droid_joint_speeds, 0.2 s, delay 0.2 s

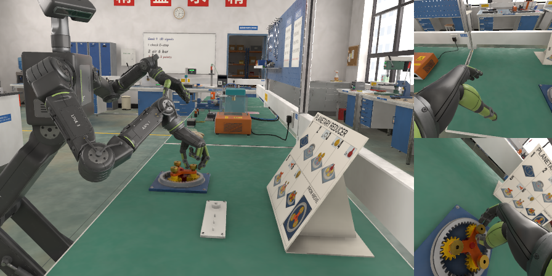R joints 32 31 -35 116 18 -96 49, 488 -177 68, 0 0 -100, 99 -14 0, 28, tips 14 25 124, 24 68 125, 6 68 125, -9 41 58, -22 40 53. L joints 22 69 0 127 74 -73 62, 438 273 253, 12 -53 -84, -98 -21 -1, 96, tips 15 12 123, 21 -106 124, 4 -106 125, -13 -107 122, -28 -104 102. Torso joints 404. Base. Camera 399 -1332 399, 11 97 -20, 99 -11 2

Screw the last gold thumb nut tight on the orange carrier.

[0.24, 0.38, -0.05, -0.50, 1.70, 0.79, -2.29, 0.69, 0.000, 0.000, 0.000, 0.000, 0.000, 0.000, 0.000, 0.000, 0.000, 0.000, -0.005, 0.005, -0.001, -0.003, 0.008, 0.00, 0.00, 0.00, -0.01, 0.00, 0.00, -0.01, 0.00, 0.000, 0.000, 0.000, 0.000, 0.000, 0.000, 0.000, 0.000, 0.000, 0.000, 0.000, 0.000, 0.000, 0.000, 0.000, 0.000, 0.000, 0.000, 0.00]
